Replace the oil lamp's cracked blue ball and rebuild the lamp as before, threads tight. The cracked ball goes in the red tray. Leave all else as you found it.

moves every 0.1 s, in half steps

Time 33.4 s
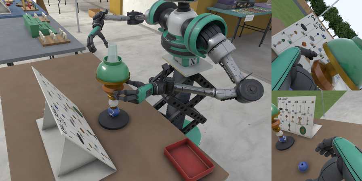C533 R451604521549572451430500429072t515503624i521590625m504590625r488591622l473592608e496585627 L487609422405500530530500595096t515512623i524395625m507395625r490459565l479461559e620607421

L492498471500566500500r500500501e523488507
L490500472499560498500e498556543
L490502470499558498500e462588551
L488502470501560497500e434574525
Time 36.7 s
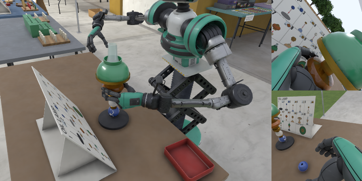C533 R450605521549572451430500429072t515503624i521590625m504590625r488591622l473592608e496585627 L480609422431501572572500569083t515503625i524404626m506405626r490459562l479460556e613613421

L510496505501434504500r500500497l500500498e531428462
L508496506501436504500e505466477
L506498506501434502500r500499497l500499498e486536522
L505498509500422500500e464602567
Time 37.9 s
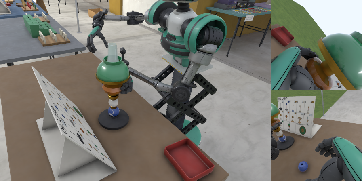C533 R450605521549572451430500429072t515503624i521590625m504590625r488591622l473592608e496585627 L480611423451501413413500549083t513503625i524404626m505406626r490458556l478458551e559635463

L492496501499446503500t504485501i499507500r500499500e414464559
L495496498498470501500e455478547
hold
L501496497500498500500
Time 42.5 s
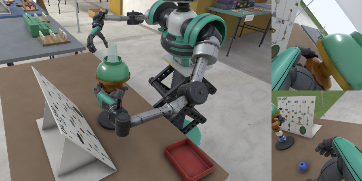C533 R450605521549572451430500429072t515503624i521590625m504590625r488591622l473592608e496585627 L479608422524500597597500476090t515509624i524403625m506403625r490459566l479461559e560609414

L502500499500496500500i500499500m500505500
L504500501500486500500t500498501i500502501m500501500
L506502500501472502500t500492502i500505501m500503500r500500499l500500499
L510502499501450502500t500486503i500508501m500505500r500500497l500500497
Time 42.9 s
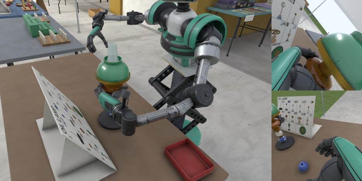C533 R450605521549572451430500429072t515503624i521590625m504590625r488591622l473592608e496585627 L479608421510500599599500490087t516507625i524405626m506405625r490459565l479461559e567611414

L515502499501428502500t499484503i500507501m500507500l501500497
L518504502500416500500r500500497
L518504504500412500500t497487502i499507501r500500497l501499498
L516502505501420502500m500507500l501499498
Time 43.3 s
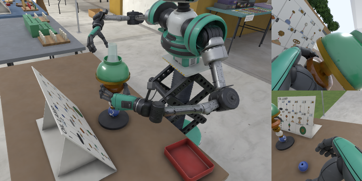C533 R451605521549572451430500429072t515503624i521590625m504590625r488591622l473592608e496585627 L480608422455501589589500545084t517504626i525404626m506404626r490459561l479460556e597618419

L512502504501434502500t496489502i499509501r500500497l500500498
L509502501503446501500m500509500l500500498
L509502501501452502500r500499497l500500498
L509500501501452502500
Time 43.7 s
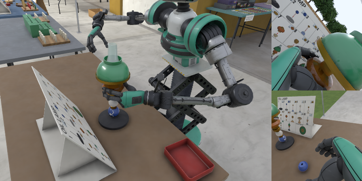C533 R450605521549572451430500429072t515503624i521590625m504590625r488591622l473592608e496585627 L480608422425500566566500575085t517505625i525405626m506405626r490459558l479460553e613615424

L508498504501452502500t495488502m501507500r500499498l500499498e523384420
L508500504499450504500
L508502504499448503500i499508500m502508499r499499498e487480479
L506502504498448501500e486546520
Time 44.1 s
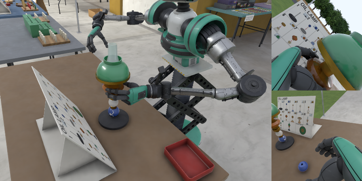C533 R450605521549572451430500429072t515503624i521590625m504590625r488591622l473592608e496585627 L480608422409499541541500591085t516505625i524406626m506405626r490458557l478459551e615599412

L503502508500436500500e469606559
L501502510498416501500
L497502516498404501500i499505501m501506500r500499500l500499500
L492500520499398503500
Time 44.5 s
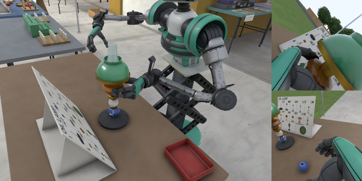C533 R451604521549572451430500429072t515503624i521590625m504590625r488591622l473592608e496585627 L481609422402500479479500598085t516507624i524408626m506407626r490457556l478459551e603625429

L487500519499396503500
L484500516499394503500e316548637
L481500513498396501500e318506611
L482500508498402501500e331474587
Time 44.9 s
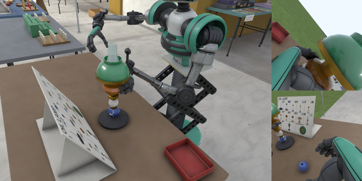C533 R451605521549572451430500429072t515503624i521590625m504590625r488591622l473592608e496585627 L481610423442500419419500558085t516507625i524407626m506406626r490457556l478458551e568637457

L482500504498418501500e362460572
L485498501498442501500e406462566
L491498499500466500500e447476554
L495500498e477488531
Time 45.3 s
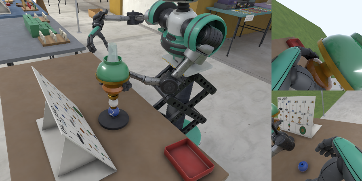C533 R450605521549572451430500429072t515503624i521590625m504590625r488591622l473592608e496585627 L480611424475501403403499525085t515506625i524406626m506405626r490457556l478458551e548630471

hold
hold
hold
Lt498493501i499503500m501504500
Lt500499500i500501500m500501500
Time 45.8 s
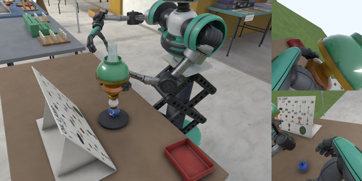C533 R451605521549572451430500429072t515503624i521590625m504590625r488591622l473592608e496585627 L480611424475501403403499525085t515505625i524406626m506405626r490457556l478458551e547630472

L499500496497502499500t500501500i500499500m500499500
L499500498497504499500t500502499i500498500m500498500
L502498506499514498500t499502499i500498500m500498500e520512485
L508498512500528500500t499502499i500497500m500497500e543522466
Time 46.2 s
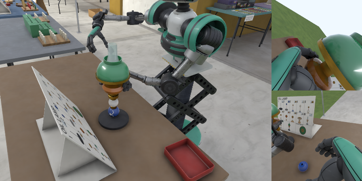C533 R450605521549572451430500429072t515503624i521590625m504590625r488591622l473592608e496585627 L480610424471500404404500529089t515507624i524404626m506403626r490457556l478458551e549631471

L518500511500552500500t500503499i500493499m500492500r500501502l500501501e588538449
L528500507500576500500t500503499i499493499m500491499r500500504l501502505e634542435
L535502498499594498500t500502500m500494500r500501504l500501503e674530415
L537500492499600498500i499497500r500503505l501502504e694496387
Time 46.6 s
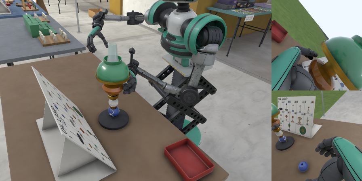C533 R450605521549572451430500429072t515503624i521590625m504590625r488591622l473592608e496585627 L484610426423500436436500577096t515511623i524396625m506394625r490458560l478460555e574638458

L531498479500600500500i500499500r500503504l501502503e693458377
L523498469500596500500r500501504e682420377
L517500463500594500500r500499503l500500502e661376365
L512498460498594501500r500500502e629336363
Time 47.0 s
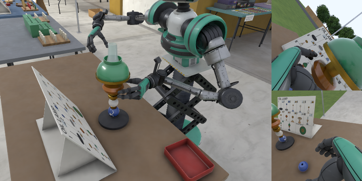C533 R451605521549572451430500429072t515503624i521590625m504590625r488591622l473592608e496585627 L487610423400500499499500600096t515511623i524395625m506394626r490460565l479462558e611624432

L505496465500584500500t500501500r500500502l500500501e583340391
L499496473502564499500l501500501e541384433
L497498478500546500500e516436467
L494496481500540500500e509486497
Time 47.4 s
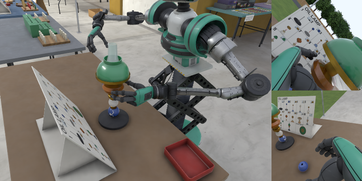C533 R450605521549572451430500429072t515503624i521590625m504590625r488591622l473592608e496585627 L486609421409499542542500591096t515512623i524395625m506394626r490460566l479462559e622599417

L494498481499540498500
L492500482499540498500
L490504482499544498500e455626585
L487502486500550500500
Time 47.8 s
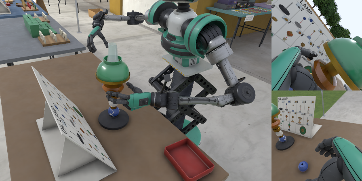C533 R451605521549572451430500429072t515503624i521590625m504590625r488591622l473592608e496585627 L485609418426500567567500574096t515512623i524395625m506394626r490460566l479461559e619616429

L485498486500554500500
L483498489500558500500
L477500493500566500500
L468498500500574500500
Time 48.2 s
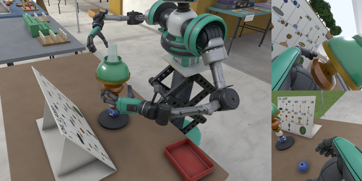C533 R451604521549572451430500429072t515503624i521590625m504590625r488591622l473592608e496585627 L483609417462499592592500538096t515512623i524395625m506394626r490460566l479461559e600621423

L466496505500578500500
L470496512497580499500
L478494516497574499500e349444473
L485492518497556499500e386450488
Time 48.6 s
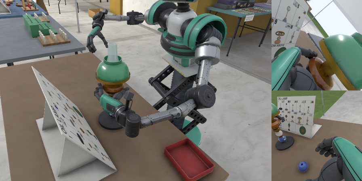C533 R450605521549572451430500429072t515503624i521590625m504590625r488591622l473592608e496585627 L479608420514499599599500486096t515512623i524395625m506394626r490460566l479461559e569613414

L493494517497536499500
hold
hold
hold
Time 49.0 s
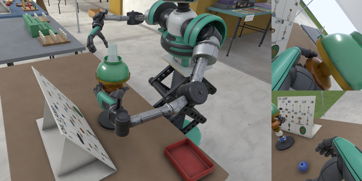C533 R451605521549572451430500429072t515503624i521590625m504590625r488591622l473592608e496585627 L479608422524500597597500476096t515512623i524395625m506394626r490460566l479461559e560609414

L500500500500500500500
hold
hold
Lt500495502i500504501m500503500
Lt500494502i500505501m500504500
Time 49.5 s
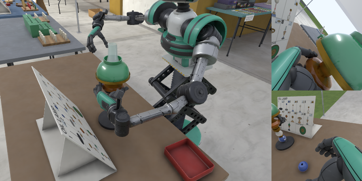C533 R450605521549572451430500429072t515503624i521590625m504590625r488591622l473592608e496585627 L479608422524500597597500476096t515511623i524396625m506395626r490460566l479461559e560609414

Lt500494501i500505501
L500500500500498500500i500504500m500504500
Lt500501500i500504500m500504500
Lt500499501m500504500
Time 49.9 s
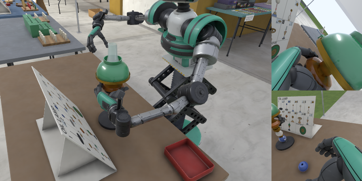C533 R451605521549572451430500429072t515503624i521590625m504590625r488591622l473592608e496585627 L479608421523500597597500477092t515509624i524403626m506401626r490460566l479461559e560609414

L499498503i500498500m500504500
L501500502500496500500m500504500
L504500499501486502500m500504500
L506502498501472502500m500504500
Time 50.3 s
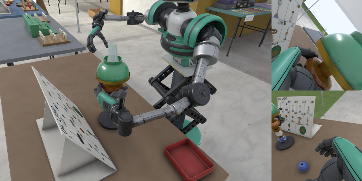C533 R450605521549572451430500429072t515503624i521590625m504590625r488591622l473592608e496585627 L479608422520500598598500480091t515509624i524401626m506404626r490460566l479461559e563610414

L510502499500450500500t500499501i500499500m500500499
L515502501500428500500t500493502i500502501m500502500r500500499l500499500
L520502504501416502500t500485503i500505501m500504500r500500497l500499498
L518500504501414502500t500482503i499508501m500507500l501500497e653532553
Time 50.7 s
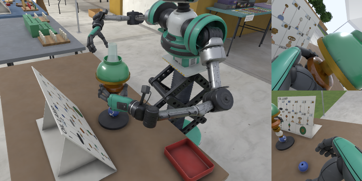C533 R451604521549572451430500429072t515503624i521590625m504590625r488591622l473592608e496585627 L480608421469501595595500531086t516504625i524401626m506404625r490460565l479461558e590617417

L515500506501420502500t499487502m500508500r500500497l501500497
L512498504501436502500i499507501m500510499r500500497l501500498
L509500501503448501500r500500497l500500498
L506500500502454499500r500500497l500500498
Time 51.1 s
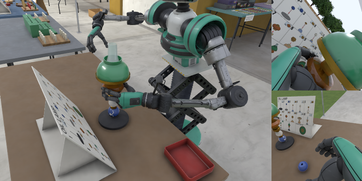C533 R450605521549572451430500429072t515503624i521590625m504590625r488591622l473592608e496585627 L480609422434501575575500566084t515503625i524403626m506406625r490460562l479461555e610619426

L509498501500456500500m501508500r500500497l500500498
L510496503499456503500e528380416
L510496503499454504500r500499497l500499498e500386420
L507498502501450502500e485450461
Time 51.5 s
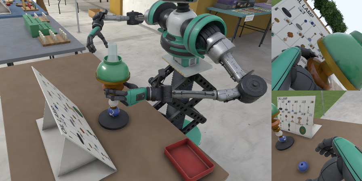C533 R450605521549572451430500429072t515503624i521590625m504590625r488591622l473592608e496585627 L480608423412500548548500588084t514504625i523404626m505406626r490460558l479460553e616599413

L507498502500448500500e485522505
L506498504500442500500e478582541
L503498509498426501500t501489502i500503501r500499499l500499499
L498500513498408501500
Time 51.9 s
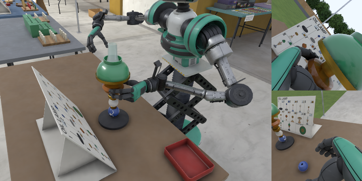C533 R450605521549572451430500429072t515503624i521590625m504590625r488591622l473592608e496585627 L481609422401500512512500599084t514506625i524406627m505407626r490459557l478460552e611612419

L494498519498400501500
L488498521501398502500t501485503i499500500m501504500r499499499l500499499
L483498518501396502500
L482498515501394502500r499498499e313522627
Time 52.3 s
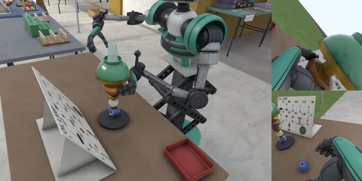C533 R451605521549572451430500429072t515503624i521590625m504590625r488591622l473592608e496585627 L481610423423500436436500577085t514506625i523405627m506407626r490458556l478458551e581637449

L480496511498400501500i500501500e322484597
L481496506498410501500i500502500m500506500r500499500e343462579
L484496501499432503500t502487502e385462573
L487494498501456502500e427468565
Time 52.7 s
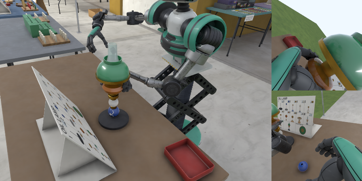C533 R450605521549572451430500429072t515503624i521590625m504590625r488591622l473592608e496585627 L480611424470500405405500530085t514505625i523404626m506406626r490457556l478458550e551632467

L492496496500480500500e465482539
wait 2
Lt502491502m500506500
Lt501497501i500501500m500502500
L497496497500502500500t500501500i500499500m500499500
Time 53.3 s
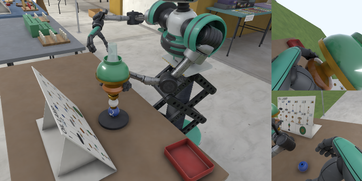C533 R450605521549572451430500429072t515503624i521590625m504590625r488591622l473592608e496585627 L480611424475500403403500525085t514506625i523405626m505406626r490457556l478458550e547630472

L497496497500504500500i500498500m500498500
L501496504500514500500t500501500i500497500m500498500e518510485
L508498510500528500500t501501500i500497500m500498500e543522466
L517500511499552498500t501503499i500496499m500494500r500501501l500501501e588538447
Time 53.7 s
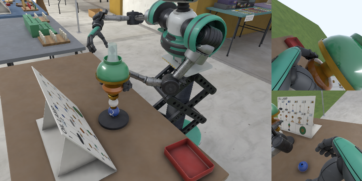C533 R450605521549572451430500429072t515503624i521590625m504590625r488591622l473592608e496585627 L481610425466500406406500534090t514508624i523401626m505403626r490457556l478458550e551632469

L523500507499576498500t501504499i500496499m501491500r500500503l501503503e634542435
L534500499499594498500t501502499i500496499r500501505l500501504e674530415
L537498492500602500500t501501500r500503505l501502506e696498387
L533498480500600500500r500502506e696460376
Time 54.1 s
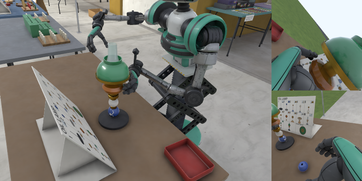C533 R451605521549572451430500429072t515503624i521590625m504590625r488591622l473592608e496585627 L484610426418500443443500582096t515510623i523397625m506395626r490458560l478460555e584638452

L523498469500596500500t500501500i500498499r500500503l500500503e682420377
L515498463500594500500r500499503l500500502e661374365
L509498459500594500500r500500502e631336362
L504496463500586500500e585338389
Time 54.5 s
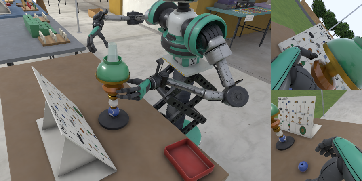C533 R451605521549572451430500429072t515503624i521590625m504590625r488591622l473592608e496585627 L487609423400500507507500600096t515511623i523399626m506394626r490459565l478461558e617615425

L499496471500570500500l501500501e543384433
L494498477500554500500e521456482
L493498479499548498500r500500501e512526528
L493500479499548498500e491588566
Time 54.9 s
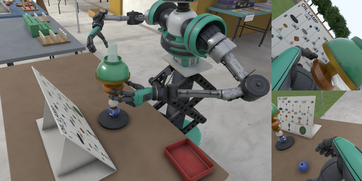C533 R450605521549572451430500429072t515503624i521590625m504590625r488591622l473592608e496585627 L486608420413500550550500587096t515511623i523400626m506394626r490459566l479461559e623603420

L490502478499550498500e459610571
L487504481499554498500
L483502482500556500500
L481498487500560500500
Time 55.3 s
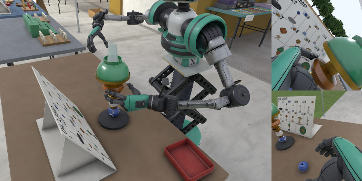C533 R451605521549572451430500429072t515503624i521590625m504590625r488591622l473592608e496585627 L485609417437500578578500563096t515511623i523400626m506394626r490459566l479461559e611619427

L475496494500566500500
L470496500500572500500
L468496505500576500500
L470498512497578499500e342456459
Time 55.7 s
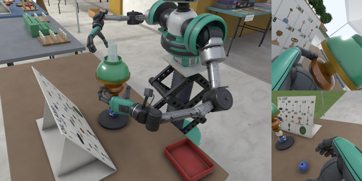C533 R451605521549572451430500429072t515503624i521590625m504590625r488591622l473592608e496585627 L481608418482499598598500518096t515511623i523400626m506394626r490459566l479461559e586617417

L476494517497572499500e348448476
L485492518497556499500i501495499e383456491
L494494519497536499500i501495498
L498498513497518499500
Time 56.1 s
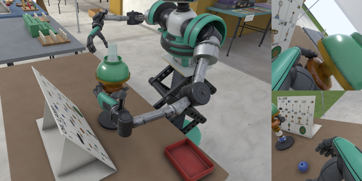C533 R450605521549572451430500429072t515503624i521590625m504590625r488591622l473592608e496585627 L479608421520499598598500480096t515511623i524397625m506394626r490459566l479461559e562609414

Li500499500
hold
hold
Lt500497501i500508501m500503500
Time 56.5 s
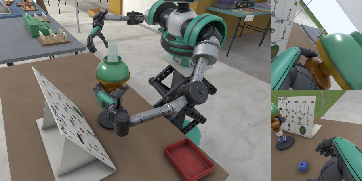C533 R451605521549572451430500429072t515503624i521590625m504590625r488591622l473592608e496585627 L479608422525500597597500475096t515511623i524395625m506394626r490459566l479461559e560608414

Lt500496501i500507501m500504500
L502500499501498502500t500496501i500506500m500504500
Lt500495501i500505500m500504500
Lt500495500i500505500m500504500
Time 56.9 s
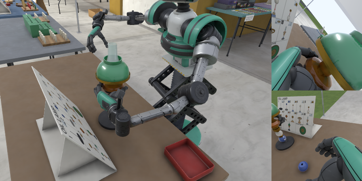C533 R451605521549572451430500429072t515503624i521590625m504590625r488591622l473592608e496585627 L479608422524500597597500476089t515506625i524404625m506399625r490459566l479461559e561609414

Lt500495500i500505500m500504500
Lt500501500i499500500m500505500
L499500498500496500500i500499500m500505500
L501500497500486500500m500505500
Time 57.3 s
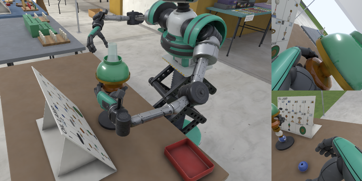C533 R450605521549572451430500429072t515503624i521590625m504590625r488591622l473592608e496585627 L479608422522500598598500478088t515507624i524404625m506404625r490459566l479461559e561609414

L506502498500472500500t500498501i500502501m500499500
L512502498500448500500t500491502i500505501m500501500r500500499l500500499
L517502501500428500500t499484502i499508501m500504500r500500497l500500497
L518502504501416502500t499482502i499508501m500507500
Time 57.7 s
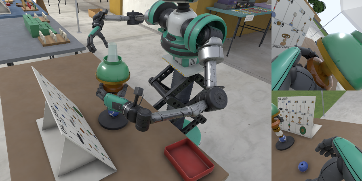C533 R451605521549572451430500429072t515503624i521590625m504590625r488591622l473592608e496585627 L479608421483501599599500517084t516504625i524404625m506404625r490459564l479461558e582615414

L518502504501414502500i499509501r500500497l501499497e653530551
L516502505503420501500t498487502i499510501m500507500r500500497l501499498
L512502504503432501500m500508500l501499498
L510502503501444502500t497488501r500500497l500500498
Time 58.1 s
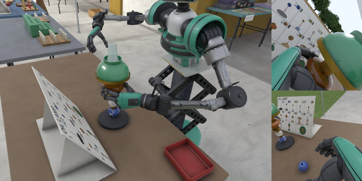C533 R450605521549572451430500429072t515503624i521590625m504590625r488591622l473592608e496585627 L480608422436500577577500564084t517504625i524404626m506405626r490459561l479460555e608618424

L509500501500448500500
L509498501501448502500t496487501m501507500r500499497l500500498e545402440
L510496503501448504500e518388424
L508498504499446503500e494436451
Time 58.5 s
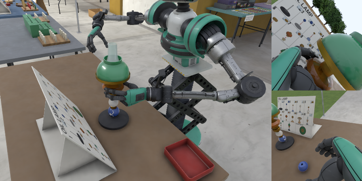C533 R450605521549572451430500429072t515503624i521590625m504590625r488591622l473592608e496585627 L480608422413499550550500587083t515504625i524406626m506405626r490459558l479460553e617602415

L506500506498444501500t499487502r500499498l500499498e484510497
L504500507498438501500e476578540
L501500510501422502500e448632583
L499500515501408502500t498484502i499506500m501505499r499499499l500499500e406660621
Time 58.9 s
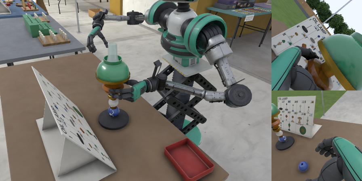C533 R451605521549572451430500429072t515503624i521590625m504590625r488591622l473592608e496585627 L480608422401500511511500599084t516506624i524408626m506407626r490458557l478459551e611614420

L494500519498400501500e366648647
L489500518498398501500e340612652
L489498517498396501500e323564643
L486500513499394503500e318522623
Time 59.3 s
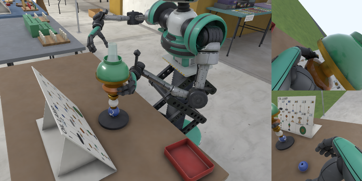C533 R451605521549572451430500429072t515503624i521590625m504590625r488591622l473592608e496585627 L481610423423501436436500577084t515505625i524407625m506406625r489457556l478458551e581637450

L484500510499398503500e326486597
L484498508499410503500e346462576
L488498502498432501500e391462565
L491498499498456501500e433470559
